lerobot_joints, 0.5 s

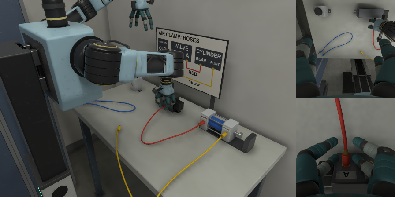R joints 76 2 -107 54 90 -69 -36, 521 -7 53, -2 0 -100, 0 100 0, 24, tips 18 -21 131, 19 20 131, -19 20 131, -19 -21 131. L joints 105 31 -75 70 -85 116 -48, 535 196 446, 0 0 -100, 0 -100 0, 112, tips 19 66 131, 19 -66 131, -19 -66 131, -19 66 131. Torso joints 833. Base. Camera -167 -715 645, 55 68 -48, 77 -64 -3
{"right_j1.pos": 76.4, "right_j2.pos": 2.3, "right_j3.pos": -106.8, "right_j4.pos": 54.2, "right_j5.pos": 89.8, "right_j6.pos": -68.6, "right_j7.pos": -36.2, "right_grip.pos": 22, "right_thumb_x.pos": 18.2, "right_thumb_y.pos": -20.8, "right_thumb_z.pos": 130.7, "right_index_x.pos": 18.6, "right_index_y.pos": 19.8, "right_index_z.pos": 130.8, "right_middle_x.pos": -18.6, "right_middle_y.pos": 20.3, "right_middle_z.pos": 130.8, "right_ring_x.pos": -18.6, "right_ring_y.pos": -20.7, "right_ring_z.pos": 130.8, "left_j1.pos": 105.4, "left_j2.pos": 31.3, "left_j3.pos": -75.2, "left_j4.pos": 70.0, "left_j5.pos": -84.8, "left_j6.pos": 115.7, "left_j7.pos": -48.5, "left_grip.pos": 100, "left_thumb_x.pos": 18.6, "left_thumb_y.pos": 66.1, "left_thumb_z.pos": 131.0, "left_index_x.pos": 18.6, "left_index_y.pos": -66.1, "left_index_z.pos": 131.0, "left_middle_x.pos": -18.6, "left_middle_y.pos": -66.2, "left_middle_z.pos": 131.0, "left_ring_x.pos": -18.6, "left_ring_y.pos": 66.1, "left_ring_z.pos": 131.0, "t1.pos": 832.9, "forward.pos": 0.0, "left.pos": 0.0, "turn_left.pos": 0.0}

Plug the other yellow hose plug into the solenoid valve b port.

{"right_j1.pos": 79.9, "right_j2.pos": 6.8, "right_j3.pos": -106.3, "right_j4.pos": 63.2, "right_j5.pos": 89.8, "right_j6.pos": -70.6, "right_j7.pos": -33.2, "right_grip.pos": 23, "right_thumb_x.pos": 18.3, "right_thumb_y.pos": -21.2, "right_thumb_z.pos": 130.9, "right_index_x.pos": 18.6, "right_index_y.pos": 21.3, "right_index_z.pos": 130.8, "right_middle_x.pos": -18.6, "right_middle_y.pos": 20.6, "right_middle_z.pos": 131.0, "right_ring_x.pos": -18.6, "right_ring_y.pos": -20.7, "right_ring_z.pos": 131.8, "left_j1.pos": 104.5, "left_j2.pos": 31.6, "left_j3.pos": -75.5, "left_j4.pos": 71.2, "left_j5.pos": -83.0, "left_j6.pos": 108.3, "left_j7.pos": -47.0, "left_grip.pos": 81, "left_thumb_x.pos": 18.6, "left_thumb_y.pos": 52.7, "left_thumb_z.pos": 131.4, "left_index_x.pos": 18.6, "left_index_y.pos": -53.2, "left_index_z.pos": 131.3, "left_middle_x.pos": -18.6, "left_middle_y.pos": -53.2, "left_middle_z.pos": 131.3, "left_ring_x.pos": -18.6, "left_ring_y.pos": 53.2, "left_ring_z.pos": 131.4, "t1.pos": 831.7, "forward.pos": 0.1, "left.pos": 0.0, "turn_left.pos": 0.0}
